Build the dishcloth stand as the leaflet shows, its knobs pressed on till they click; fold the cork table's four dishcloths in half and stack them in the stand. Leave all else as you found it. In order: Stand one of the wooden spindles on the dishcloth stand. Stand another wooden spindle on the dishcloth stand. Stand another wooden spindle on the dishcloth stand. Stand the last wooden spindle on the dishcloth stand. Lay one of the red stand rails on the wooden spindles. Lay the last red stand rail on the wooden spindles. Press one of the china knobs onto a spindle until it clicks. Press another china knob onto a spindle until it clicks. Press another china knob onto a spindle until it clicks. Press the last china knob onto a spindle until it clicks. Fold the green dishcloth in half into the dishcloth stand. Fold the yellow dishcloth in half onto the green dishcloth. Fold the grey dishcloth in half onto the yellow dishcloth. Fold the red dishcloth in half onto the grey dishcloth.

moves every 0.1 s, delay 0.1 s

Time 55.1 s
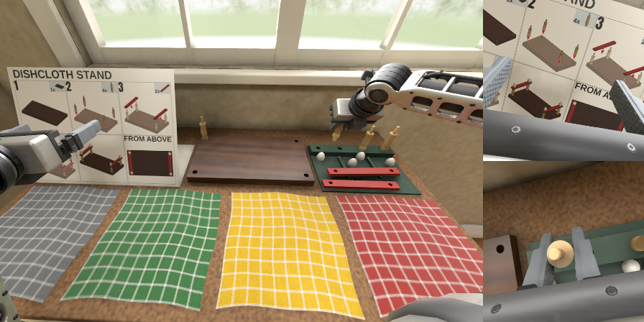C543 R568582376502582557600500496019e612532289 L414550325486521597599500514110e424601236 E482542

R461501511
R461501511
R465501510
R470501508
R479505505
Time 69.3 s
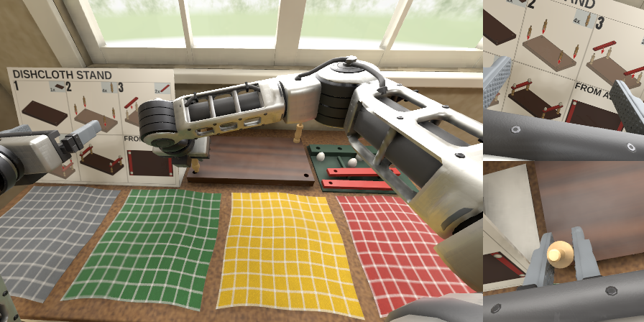C543 R467587345502582557600500496019e537532320 L414550325486521597599500514110e424601236 E482542

R497501500
R499500500
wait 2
R500501501
R500502502
R500503501
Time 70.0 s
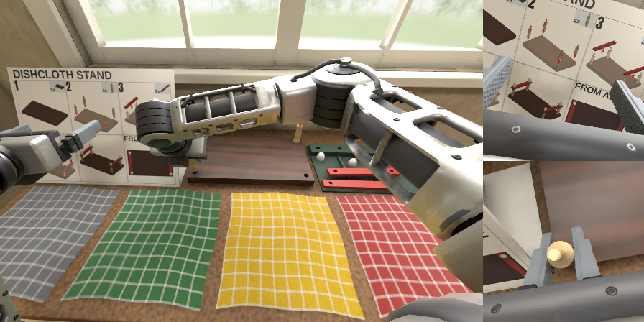C543 R466588346502582557600500496019e536533320 L414550325486521597599500514110e424601236 E482542

R499503500
R499503500
R500503500
R500503500
R500503500
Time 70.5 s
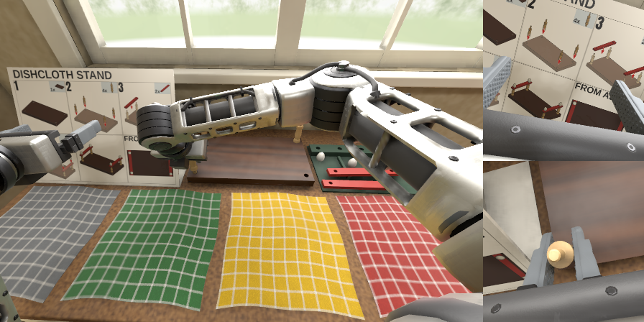C543 R466589346502582557600500496019e536534320 L414550325486521597599500514110e424601236 E482542

hold
hold
hold
R500502500
R500503500
R500504500
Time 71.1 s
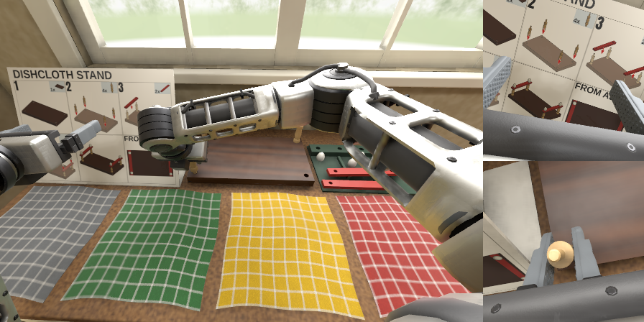C543 R466590346502582557600500496019e536534320 L414550325486521597599500514110e424601236 E482542

R500504500
R500505500
R500504500
R500503500
R500503500
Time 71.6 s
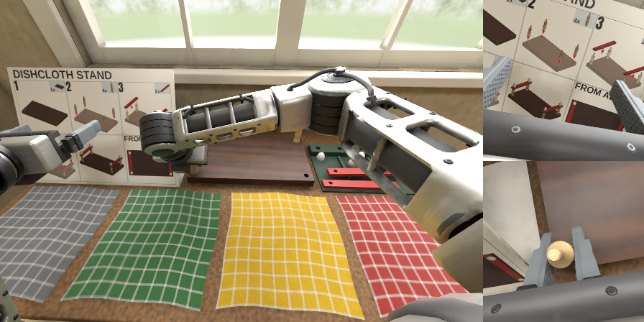C543 R466593346502582557600500496019e535535320 L414550325486521597599500514110e424601236 E482542

hold
R501504500
hold
hold
R500502500500500499510
R500501500
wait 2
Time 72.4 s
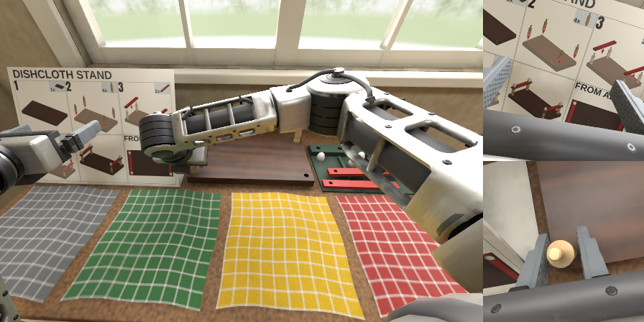C543 R466593346503582557600500496029e535536320 L414550325486521597599500514110e424601236 E482542

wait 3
R500496498
R500493495
R500489492
R500485490e500489500 Le500501500
R500481487e500488500
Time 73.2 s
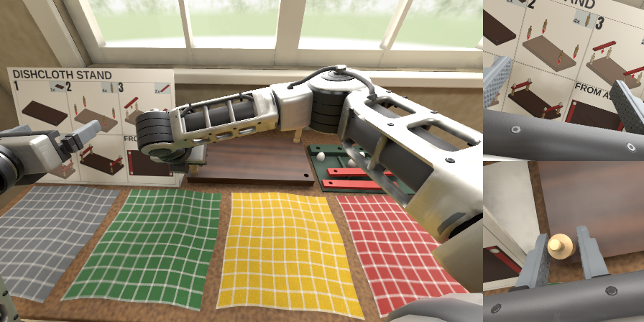C543 R466589343502582558600500496029e535533320 L414550325486521597599500514110e424601236 E482542

R499479485e498488499 Le500500500
R499481486e498489499
R499485489e498492499
R499488492
R500492494
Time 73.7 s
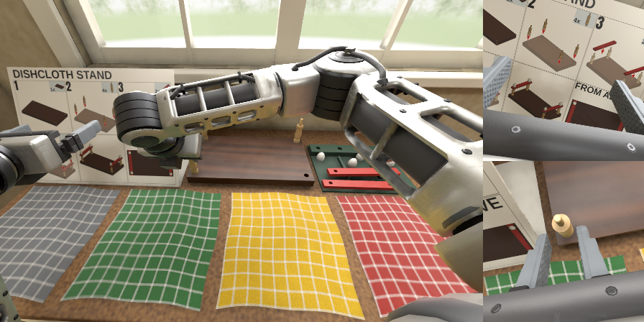C543 R465579336502582557600500496029e534528319 L414550325486521597599500514110e424601236 E482542

R500496497
hold
R500500500
hold
hold
R505499500
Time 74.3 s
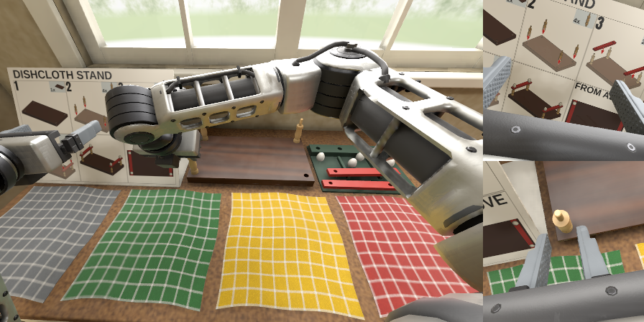C543 R465577335503582557600500496029e534527319 L414550325486521597599500514110e424601235 E482542

R510499500
R516499501
R521499502500500500503
R527498503
R532498503
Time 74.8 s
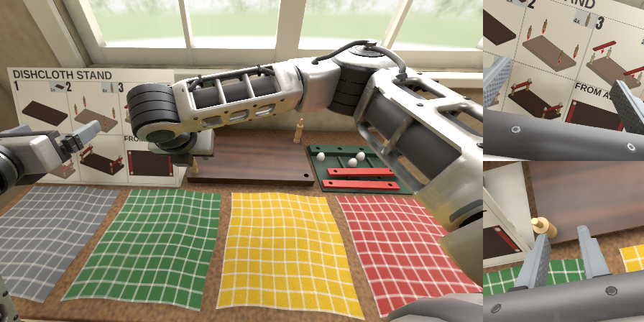C543 R475577336502582558600500496032e544527321 L414550325486521597599500514110e424601235 E482542

R538499505e538495500
R542500507
R544500508
R545500508
R544501508
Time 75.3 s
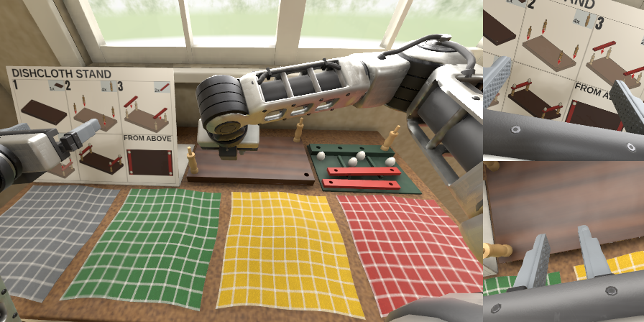C543 R498576339502582558600500496032e568526319 L414549325486521597599500514110e424601236 E482542

R544501508500501500503e546500485
R544500508
R544500508
R544500508
R544500508
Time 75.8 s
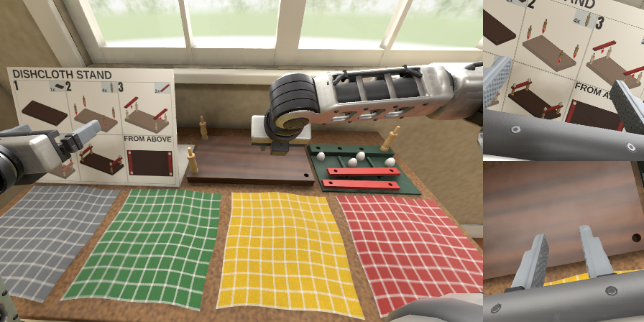C543 R523576344502582558600500496035e594528307 L414550325486521597599500514110e424601236 E482542

R544500508
R544500508
R544500508
R545500508500500500503
R545500508
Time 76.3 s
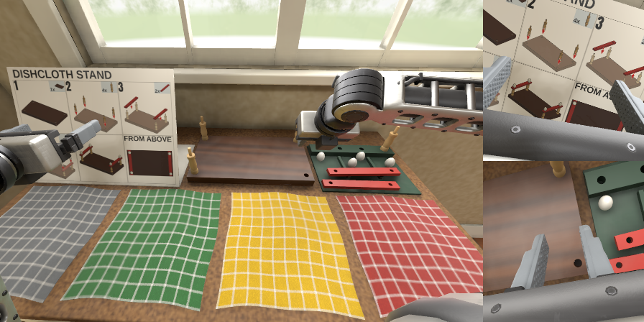C543 R545576348502582558600500496037e610531293 L414550325486521597599500514110e424601236 E482542

R544500508
R544500508
R544500508
R544500508
R544500508
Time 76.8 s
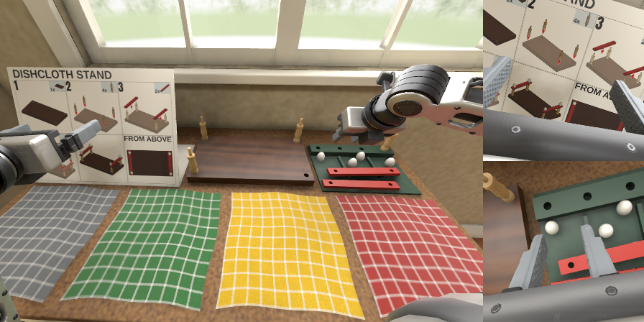C543 R570576353502582558600500496038e621534273 L414550325486521597599500514110e424601236 E482542

R544500508e505505478
R544500508500500500503e504505481
R544500508e502505484
R544500508
R544500508
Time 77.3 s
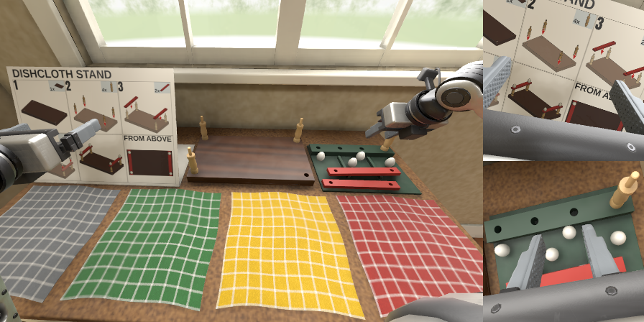C543 R597576358502582557600501496041e624536260 L414550325486521597599500514110e424601236 E482542

R543502509
R535508512
R525515515
R513522518
R504525519
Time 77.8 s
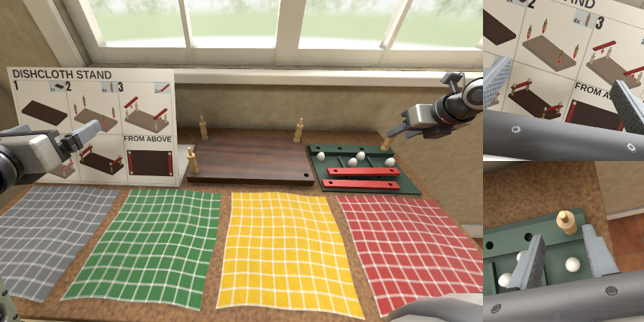C543 R613583365502582557600501496041e624535262 L414550325486521597599500514110e424601236 E482542

R501523516
R500519513
R500515510
R500510507
R500505503
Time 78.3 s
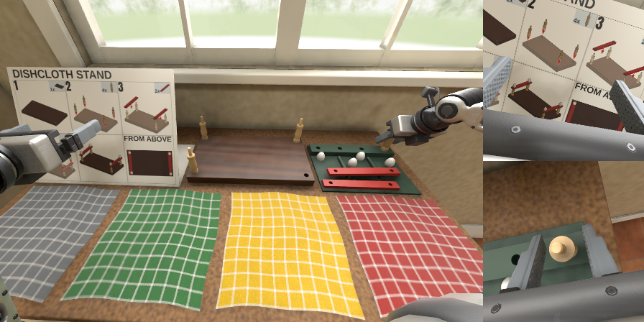C543 R613592372502582557600500496041e622535269 L414550325486521597599500514110e424601236 E482542

hold
hold
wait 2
R501500500500500500490
hold
hold
